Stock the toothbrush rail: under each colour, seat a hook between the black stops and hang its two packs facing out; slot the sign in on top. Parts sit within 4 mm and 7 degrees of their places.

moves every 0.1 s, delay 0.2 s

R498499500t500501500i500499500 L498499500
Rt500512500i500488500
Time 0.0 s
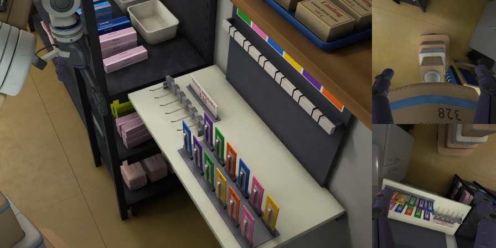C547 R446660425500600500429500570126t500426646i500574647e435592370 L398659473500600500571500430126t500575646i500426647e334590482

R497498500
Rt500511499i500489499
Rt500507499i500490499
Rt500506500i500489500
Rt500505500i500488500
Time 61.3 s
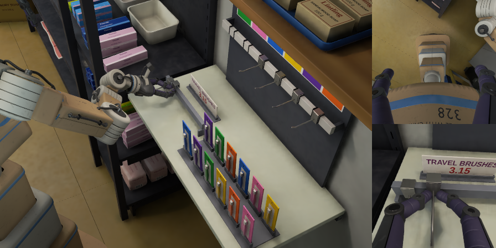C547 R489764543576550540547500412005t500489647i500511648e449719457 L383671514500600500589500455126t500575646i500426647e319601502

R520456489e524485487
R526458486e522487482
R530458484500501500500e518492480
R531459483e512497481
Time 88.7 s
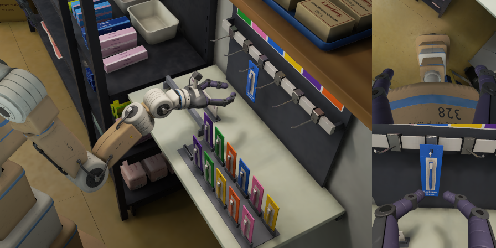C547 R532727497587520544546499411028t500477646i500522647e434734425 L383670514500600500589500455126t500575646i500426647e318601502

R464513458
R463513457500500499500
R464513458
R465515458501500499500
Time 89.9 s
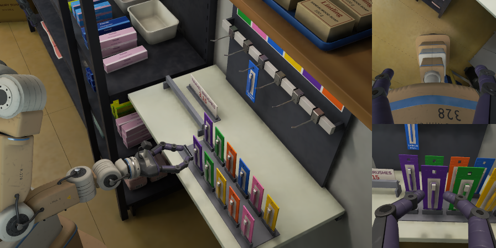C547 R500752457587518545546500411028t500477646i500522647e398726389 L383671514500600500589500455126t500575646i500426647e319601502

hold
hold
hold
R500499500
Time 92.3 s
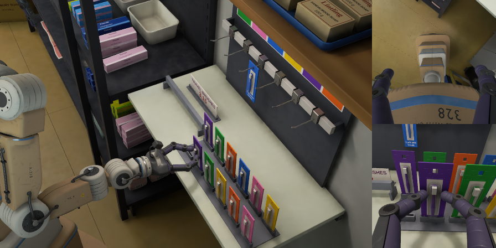C547 R507756461588517545546500411019t500483646i500518647e405730393 L383671514500600500589500455126t500575646i500426647e319601502

Rt500503498i500494497
hold
Rt500506498i500492498
Ri500493498
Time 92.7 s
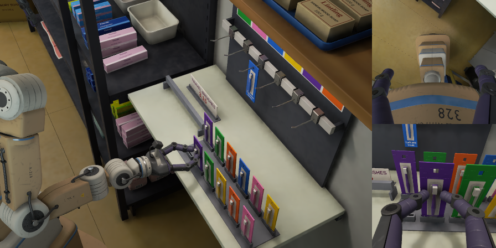C547 R507756461588517545546500411016t500484647i500517647e405730393 L383671514500600500589500455126t500575646i500426647e319601502

hold
R499497500
R499492500
R499484500
R499474500
R501466501
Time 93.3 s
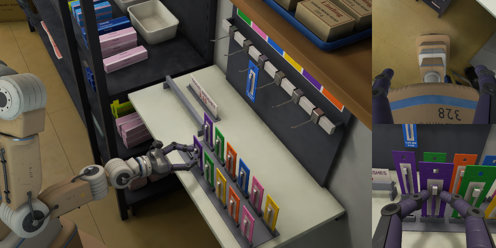C547 R507755461588517545546500411015t500485646i500516647e405730393 L383671514500600500589500455126t500575646i500426647e319601502

R505456502
R508449504e520496493
R509444505
R511445505
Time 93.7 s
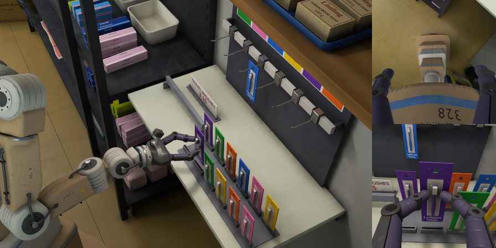C547 R509742462588517545546500411015t500485646i500516647e407728390 L383671514500600500589500455126t500575646i500426647e319601502

R520449503
R531458501500501500500
R543472497500501501500
R550487494
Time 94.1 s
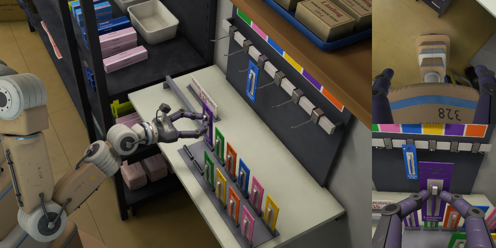C547 R515720463588518545546500411015t500485646i500516647e420726388 L383671514500600500589500455126t500575646i500426647e319601502

R551500493499500501500e541478498
R549507495499501501500e534484505
R541515497
R532521499500500501500
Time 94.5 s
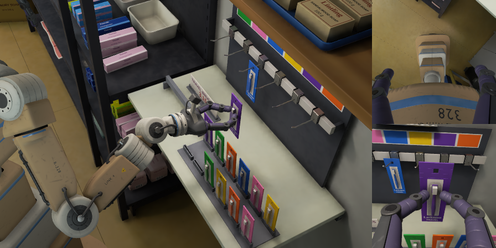C547 R537715462588519544545499411015t500485646i500516647e443716386 L383671514500600500589500455126t500575646i500426647e318601502

R520520500
R511514500
R504507500
hold
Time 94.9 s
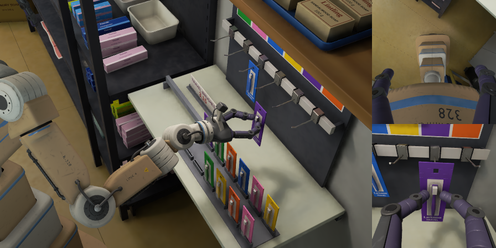C547 R550722461588520544545500411015t500485646i500516647e448715390 L383671514500600500589500455126t500575646i500426647e318601502

hold
hold
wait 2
R497498499
hold
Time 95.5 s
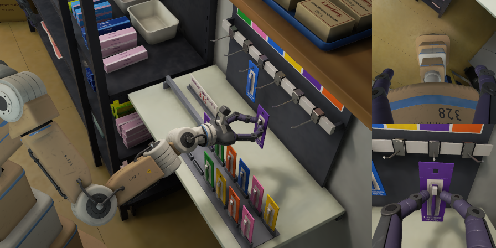C547 R551724462588520544545500411015t500485646i500516647e448716391 L383671514500600500589500455126t500575646i500426647e318601502

hold
hold
R501497502499501500500
R504495504499502499500
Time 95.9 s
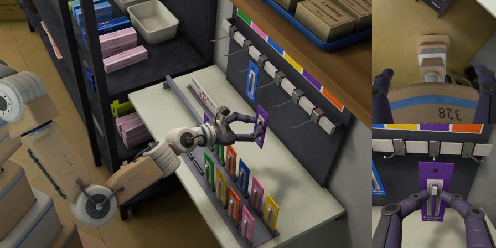C547 R551724461588520544545500411015t500485646i500516647e448716391 L383671514500600500589500455126t500575646i500426647e318601502

R507494505
R509493506
R508495506
R507497504
